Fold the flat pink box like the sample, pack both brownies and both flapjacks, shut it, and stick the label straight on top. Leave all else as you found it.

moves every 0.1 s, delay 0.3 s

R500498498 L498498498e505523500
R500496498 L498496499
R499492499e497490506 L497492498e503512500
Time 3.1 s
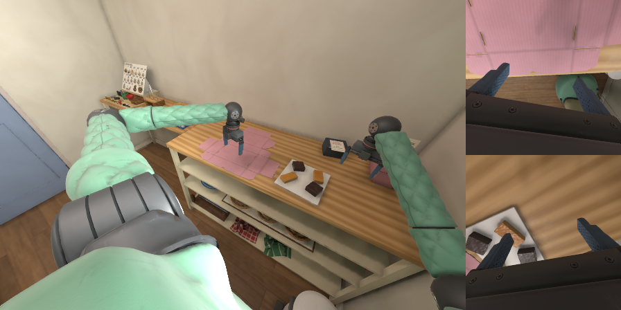C540 R639628376500600500566500425110e631621259 L498631419500600500566500425110e378570378 E549539

R499485499e497483505 L497485498e503498500
R500478498e497477505 L497479498e503493500
R500474498e498474506 L497473498e503490500
R500472498e498473507 L496471498e503490500
R500472499e498473507 L496472498e503490500
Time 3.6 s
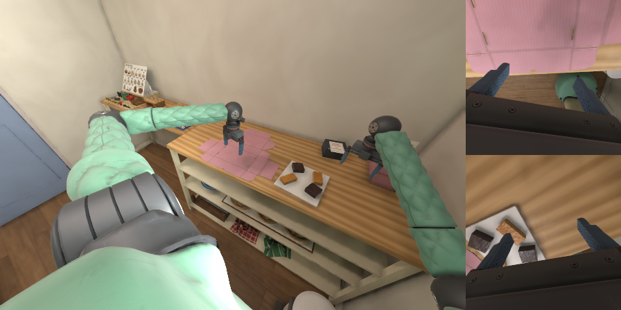C540 R639628376500600500566500425110e631622259 L498631419500600499566500425110e378573378 E549539

R500477499e497476506 L497478498e503493500
R499480499e497477505 L497479498e503493500
R500479498e497477505 L497478498e503493500
R500477498e498476505 L497477498e503492500
R500478498e498476506 L497477498e503492500
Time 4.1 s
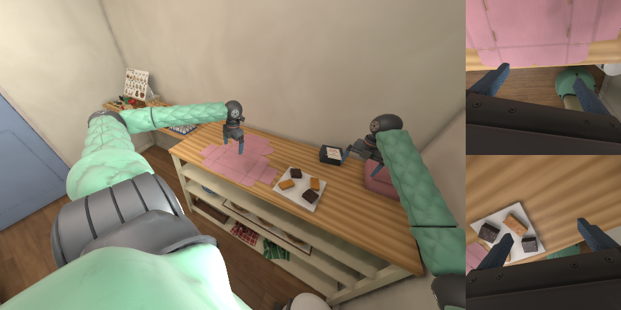C540 R639627376500600500566500425110e631621259 L498629419500600500566500425110e378572378 E549539

R500479498e497477506 L497478497e503494500
R501499499 L498497498e505522500
hold
hold
R500497498
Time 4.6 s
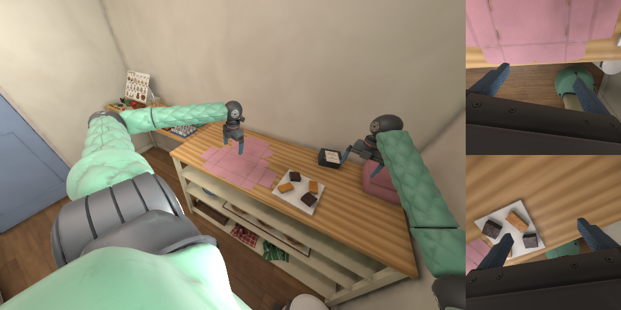C540 R639626376500600500566500425110e631620259 L498629419500600500566500425110e378572378 E549539

hold
hold
B500503501
B500508503
B499513505
B499517506
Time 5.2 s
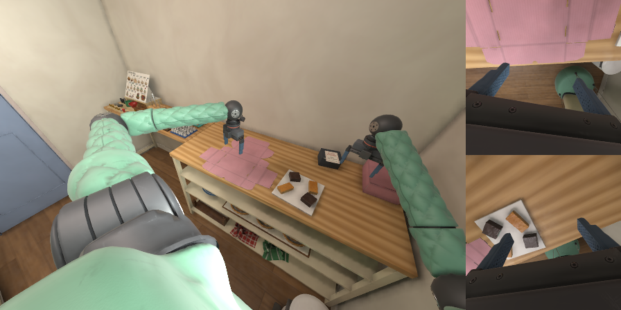C540 R639627376500600500566500425110e631620259 L498629419500600500566500425110e378574377 E549539

B499521507
B498525509
B498529511
B498533512
B498536513
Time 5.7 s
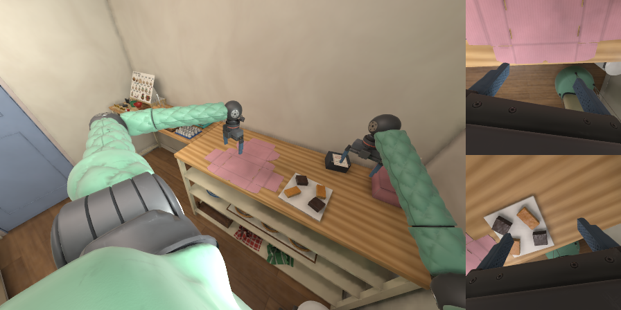C540 R638627377500600500566500425110e631620258 L497629419500600499566500425110e379574377 E549539

B498539514
B497542516
B497543516
L496498497 B497544516
B497546517
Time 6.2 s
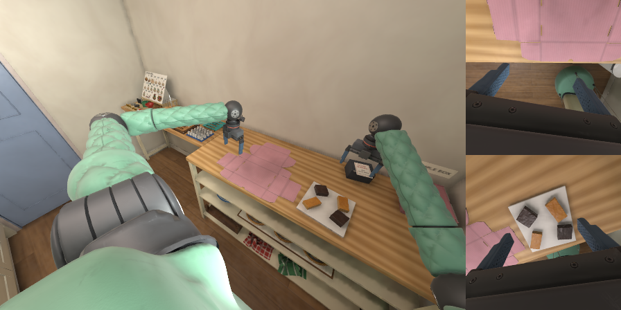C539 R638627377500600500566500425110e630620260 L497629419500600500566500425110e377574378 E549539

B497547517
B497547518
B497546517
B497547517
B497545516
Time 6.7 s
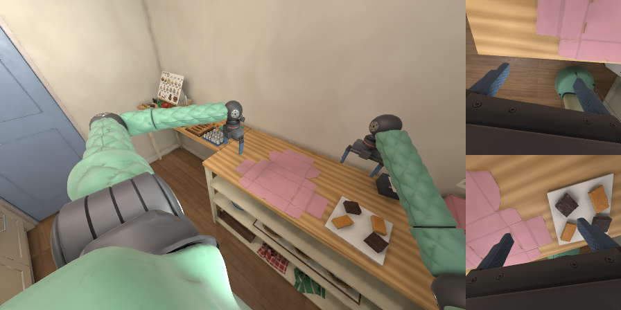C540 R638627376500600500566500425110e633620257 L498629419500600500566500425110e380574376 E549539

B497544517
B498540515
B498539514
B498536513
B498534513
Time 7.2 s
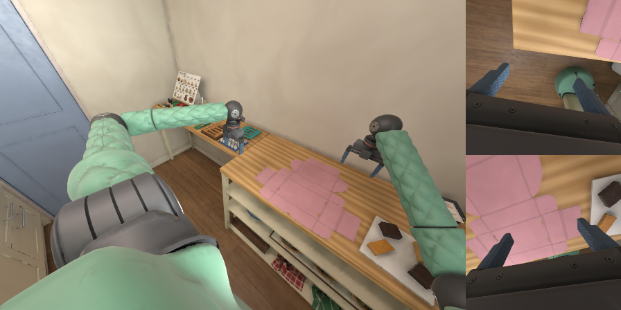C540 R639627376500600500566500425110e633620256 L498629419500600499566500425110e381574376 E549539

B498530511
B498526509
B498522508
B499517506
L499497497 B499512505
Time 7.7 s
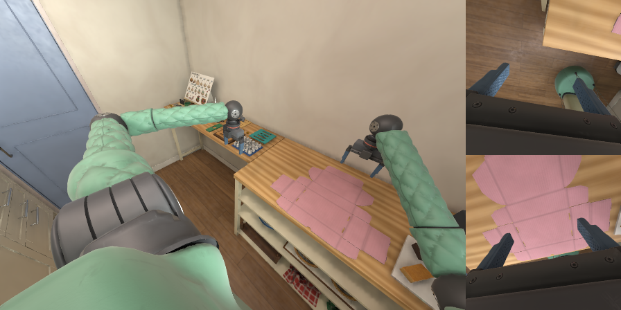C540 R639627376500600500566500425110e632620257 L498629419500600499566500425110e380574376 E549539

B500508503
hold
hold
hold
hold
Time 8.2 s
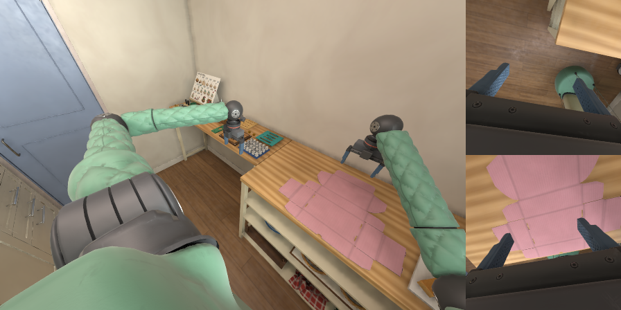C540 R639627376500600500566500425110e632620258 L498629418500600500566500425110e379574377 E549539

hold
hold
hold
hold
hold
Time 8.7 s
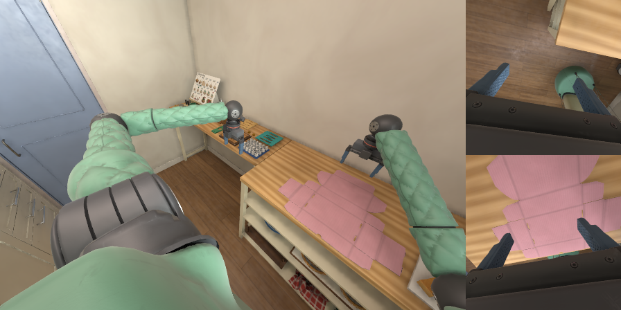C540 R638627376500600500566500425110e631620259 L498629419500600500566500425110e378574378 E549539

E494501
E475504
E444509
E410514
E381519
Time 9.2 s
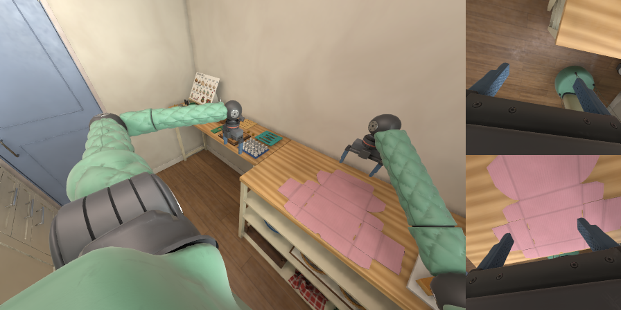C540 R637627378500600500567500426110e630620261 L496629419500600500567500426110e376574376 E548539

E362522
E355524
E362522
E381519
E410515
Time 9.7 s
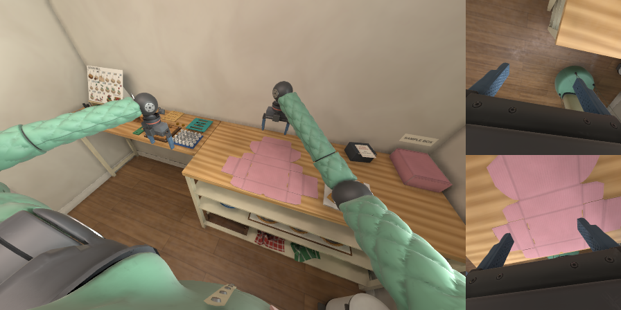C544 R554625425500600500593500464110e601618317 L409627398500600500593500464110e322572306 E521543

E446509
hold
hold
hold
hold
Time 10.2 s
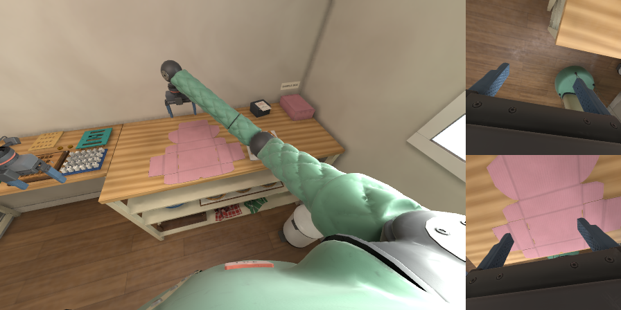C549 R430623422500600500597500524110e530616361 L327625317500600500597500524110e309570191 E486549

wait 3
Re499491505
Re507480512
Re513472517
R502498499e514467519 L501498497
Re513466518
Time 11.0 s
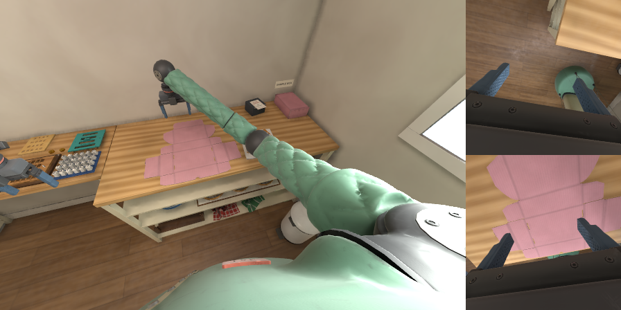C550 R426623421500600500597500526110e529615363 L326625314500600500597500526110e310570188 E485549

Re510465516
Re509463515
Re507462514
Re506462512
Re500471508
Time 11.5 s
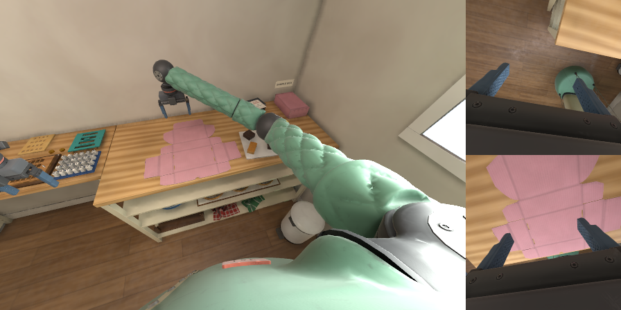C550 R426623421501600500596499526110e539599372 L326625314500600500597500526110e309570188 E485549

hold
hold
hold
R502500498500500500497 L503499497500500500494
R508509495 L515503502501501501500
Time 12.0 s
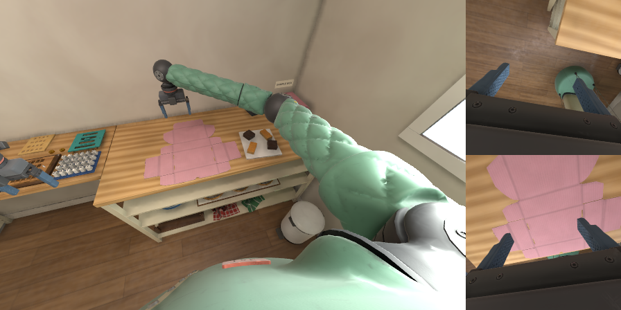C550 R426623421501600500597499526110e545584377 L326625314500600500597500526110e309570188 E485549

R515520490 L530509508501502501488
R523532486500499501494e518520496 L545514514501503501500
R527540482500499501488 L556517518501504502490
R531544481 L561519520501504502500
R531546479500500500494 L561519520501504502490
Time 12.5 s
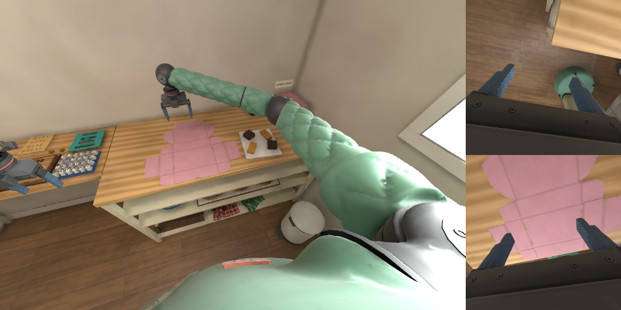C550 R429627419501600500597499526107e549587377 L332628316500600500597500524093e310577191 E485549

R532548478500499500500 L562521520502506503500
R530546479500499500495e525523489 L561519518503508504493e518540544
R528545480e522521489 L561519515504512505500e511520542
R526544482e518521488 L561520513505516508496e512519541
R516538489e508519490 L559519510506521510500
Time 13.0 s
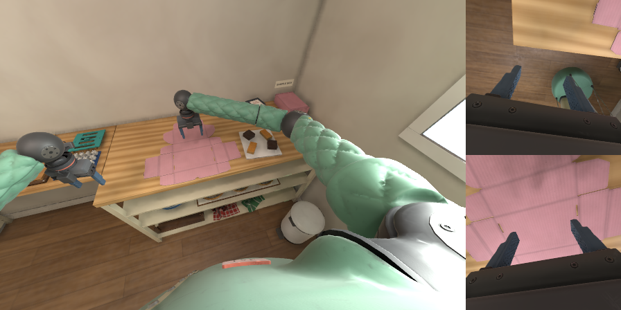C550 R444652408500600500596500528089e566601372 L362638326495600503599504516073e317608210 E485549

R507530496 L558518507506525511500
R501517498 L554517505507526512500
L548514503508526512500
L545512501508527512500
L542510500507526512497
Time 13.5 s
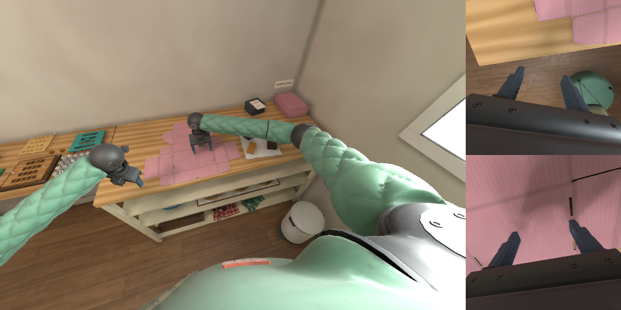C550 R453674402500600500596500528084e575611367 L394650333482597515597520484062e324621230 E485549

R501498499 L541509500507526513497
L541510500507527513497
L540510499507527512500
L541510499508527512500
L540512501508527513500e508505517
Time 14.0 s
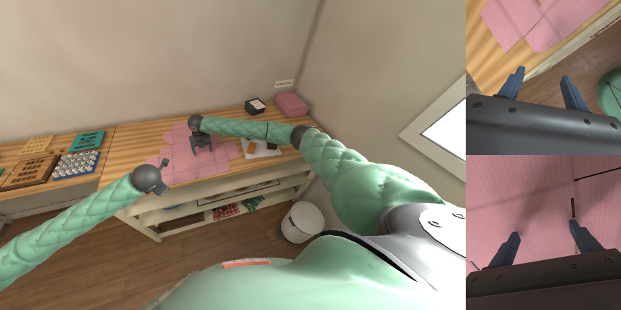C550 R453675402500600500596500528084e575612366 L417657335474588539571545446059e332629241 E485549

L537515505507524512500e508504517
L522521513504516507500e506503512
L506523518502507503500
L499515513
hold
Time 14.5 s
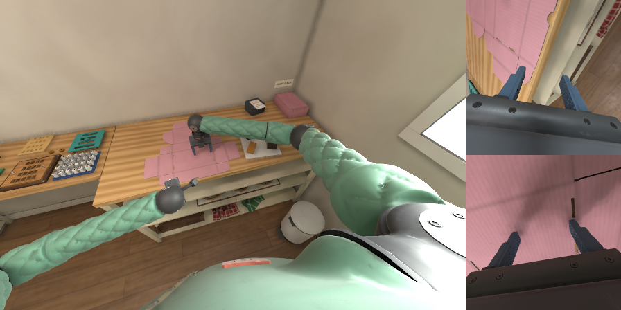C550 R453675402500600500596500528084e575612367 L438663336479576562527565429059e336632248 E485549

hold
hold
hold
hold
hold
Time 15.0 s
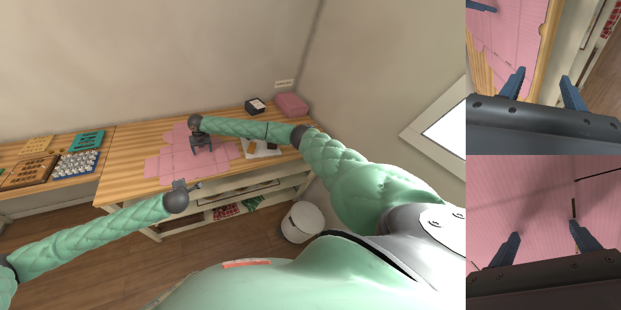C550 R453675401500600500596500528084e575611366 L439670341481574565521567429059e337633249 E485549

R502498499 L502498499
R502497499
hold
L501498499
hold
R501501499 L500499500
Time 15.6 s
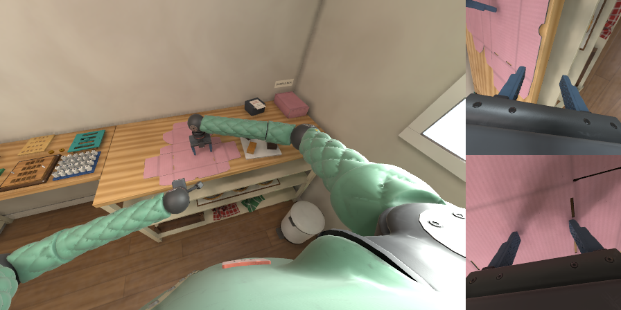C550 R453675401500600500596500528084e575611366 L439670341481574565521567429059e337633249 E485549

R501505499 L499500500
R500508499500499500500
R500509499
R502506494
R506505486 L501499500499501500500
R508506478499500500500
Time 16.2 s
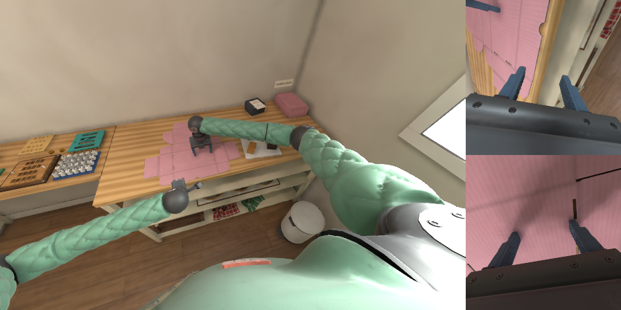C550 R453677401500600500596500529083e574612366 L438670341481574565521567429059e337633249 E485549

R509506473e508506495 L501499500500500500500
R509506471
R510507473
R508507477
hold
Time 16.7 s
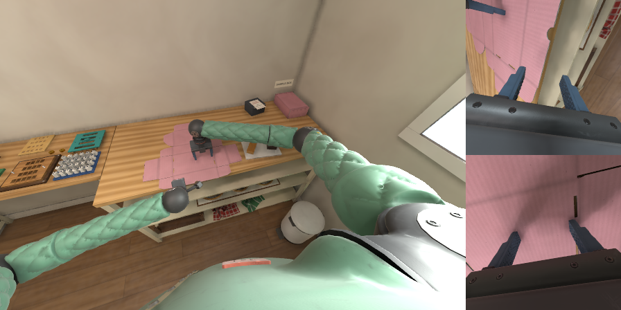C550 R455678395500600500596500529084e578614365 L438670341482575564521567428059e337633249 E485549

hold
hold
L497508510500501501500
L493518520500502501500
L491522525500502500500
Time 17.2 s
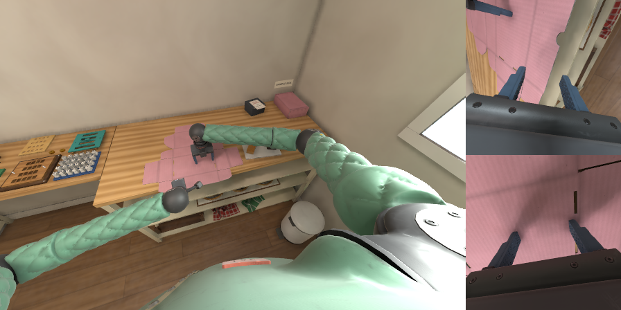C550 R457678388500600500596500529084e581615364 L438671342482574564521567429059e337633249 E485549

L491519523500502500500
L495503514
L499485504498501499492
L500474504496500498500
L499470509493500498484e497486521
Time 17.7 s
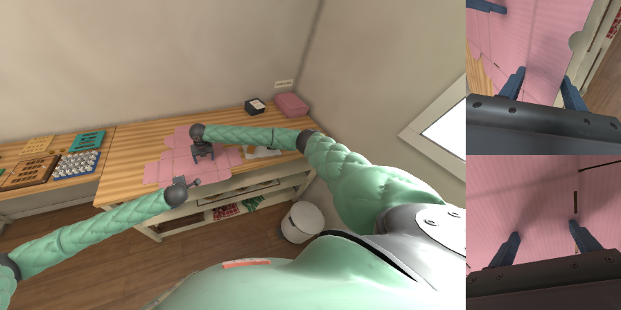C550 R457678388500600500596500529084e581615364 L434680352483575564518567428059e337633250 E485549

L498471516491500498500e498484526
L496476522490500498495
L495483527491500498500
L494490530493500498497
L494498527
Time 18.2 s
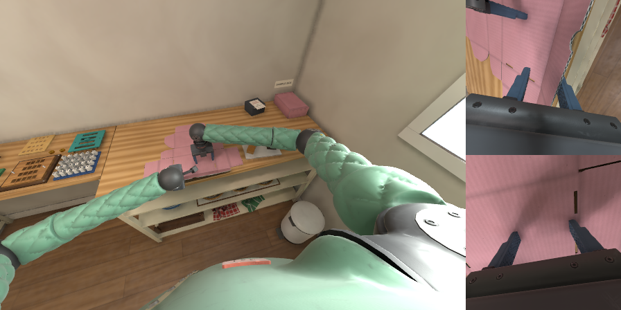C550 R457678388500600500596500528084e581615364 L433667357486582556520557421040e335627257 E485549

L496503520500500500491
L501503502
L505502484501500500491
L507507476
L506514478500499501494
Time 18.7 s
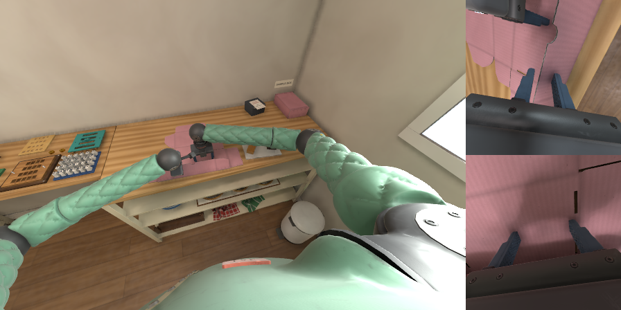C550 R457678388500600500596500528084e581615364 L430665369488587548521550416031e337623266 E485549

L505518482
L504522487499500500491
L503511493500500500484
L502504497
hold
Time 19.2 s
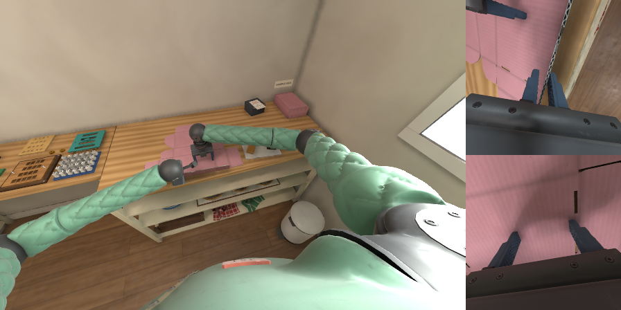C550 R457678388500600500596500528084e581615364 L432671359487587548521550416009e336626261 E485549

hold
hold
R502492498
R502479502499500501491
R501472517499500505500
R500476531498500509487e505490504
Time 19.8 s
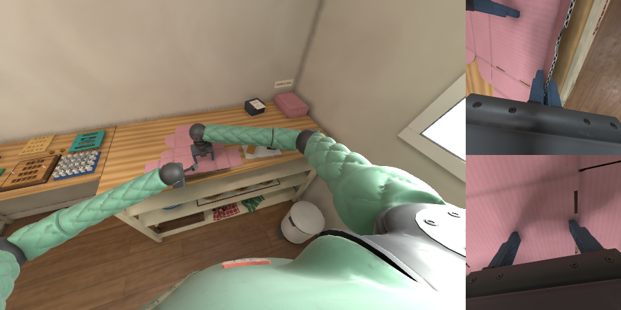C550 R457678388500600500596500528084e581615364 L432673358488586549521551416003e336627259 E485549

R501485542497500512500e505494502
R500492548496501514487e503500499
R500497548496501515500
R500497549496501515489
R501496550497500515500
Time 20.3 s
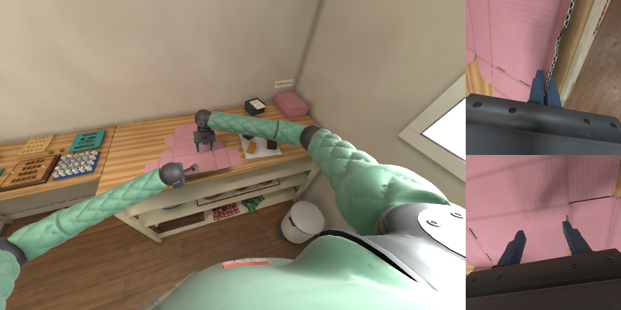C550 R457667402486599496595514528054e585611365 L433673358487586549521551416003e336627259 E485549

R501495550497500515487
R500496549497501515500
R500496549496501515488e477504503
R500496549496501514500e472502504
R500494549497501514492e466501506
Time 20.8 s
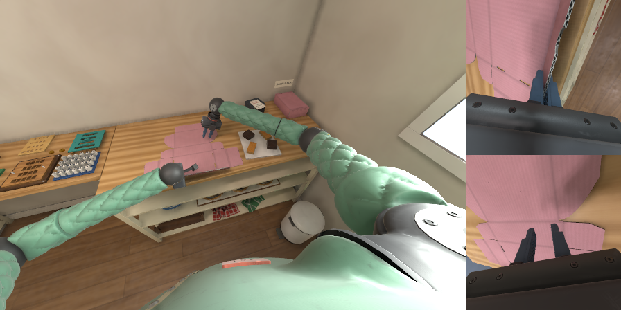C550 R456666429460591489588541525027e584614363 L433673357487586549521551416003e336627259 E485549

R500495549497501515500e460499506
R500496546497501514495
R498506534498501510500
R495515516499501506500
R497513505
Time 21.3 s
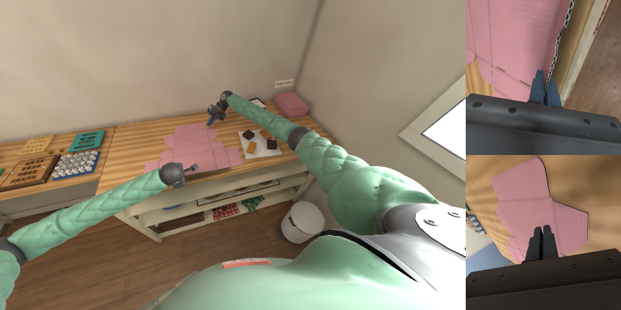C550 R456664456437576483573565519000e572614365 L433673357487586549521551416003e336627259 E485549

hold
hold
hold
hold
hold
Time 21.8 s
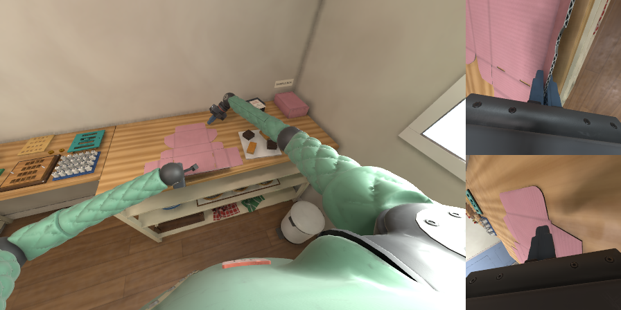C550 R455669463431570482568571517000e561615366 L433673357487586549521551416003e337627259 E485549

hold
R500498498
hold
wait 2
R501506500 L499496499500500497500
R501513500 L499491499501500494500
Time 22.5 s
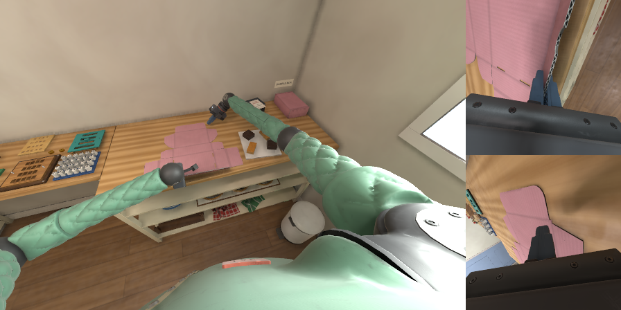C550 R455669463431571482568571517000e561615366 L433673357487586549521551416003e337627259 E485549

R500515499 L498486498502500492500
R500513499500501500500 L499484498502500492500
R501508498 L499485498502500493500
R500502498 L500487498502500494500
R496498498 L501491499501500496500
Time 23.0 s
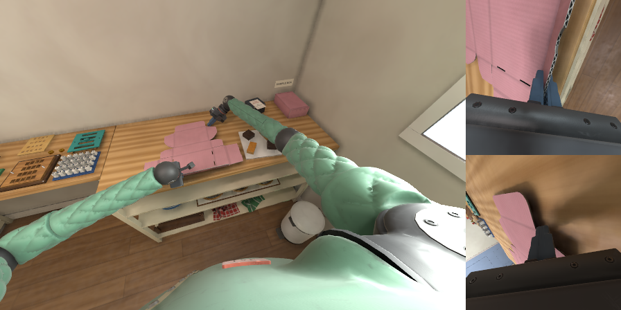C550 R454674463431571482568571517000e559616365 L432669357494586550525550417003e334626255 E485549

R490498496 L501496499
R487498496
R488499496 L501500500
R493498497 L502504500499500502500e503501508
L503509499499500505500e507503512
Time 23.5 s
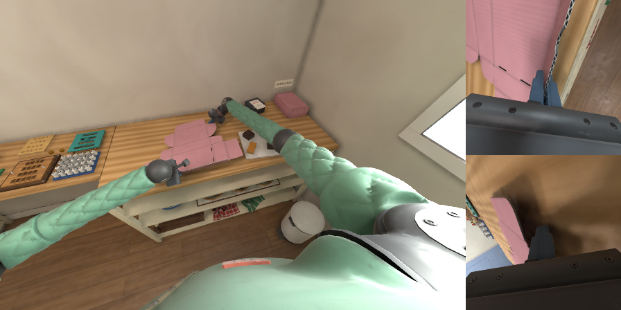C550 R451676462431571483569571517000e556617365 L431665357500586552528549418003e331623252 E485549

L504511500499500506500
L504511500499500507500
L504511500498500507500
L503510500498500507540
L502506500499500505540
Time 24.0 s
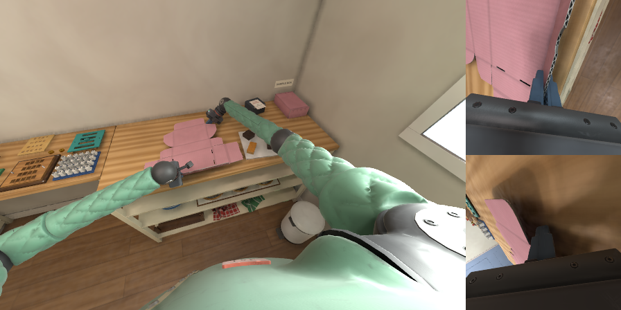C550 R449676461431571483569571517000e554617364 L432669357495586550525550417003e333624255 E485549

L502502499500501502540
L501501499500501499540
L501499499500500499540
L501498499500500500540
L501498499500500500540
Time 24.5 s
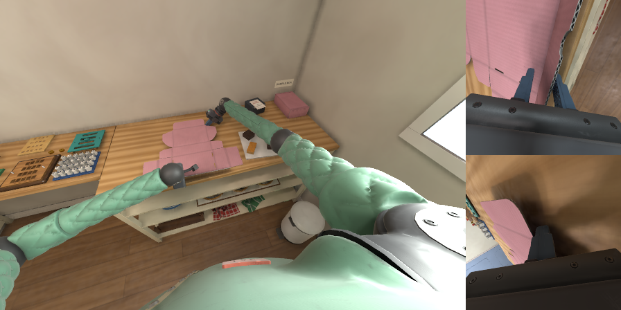C550 R448676461431571483569571517000e554617364 L433673357487586549521550416042e336627259 E485549

L501499499500500500540
L501499499500500500540
hold
hold
hold
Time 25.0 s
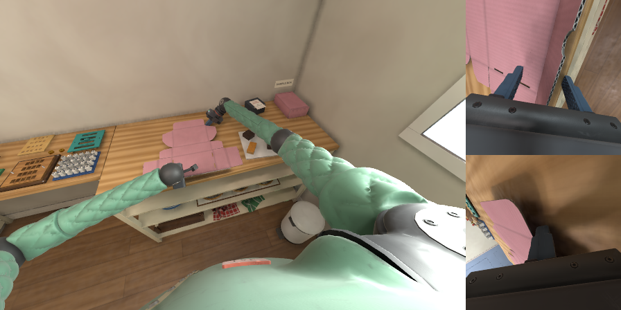C550 R448676461431571483569571517000e554617364 L433673357488587548521550416078e336627258 E485549

L501499500499500500500
L500504503491500498500
L499510506483500496500
L499511506480501495500
L500510505481501495500
L500507503488500497500
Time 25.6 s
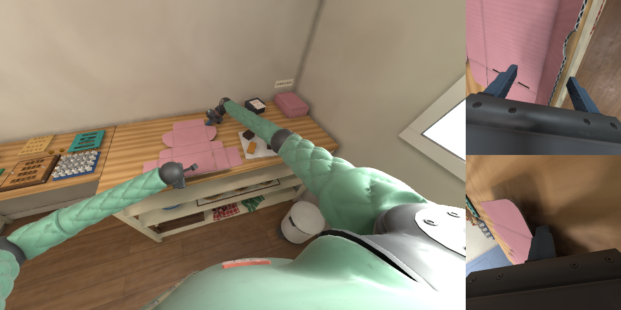C550 R448676461431571483569571517000e554617364 L432674358489589544522545414085e337627260 E485549

L501505500
L501504499
R501494498 L501505499
R501480496
R501464493e508489506
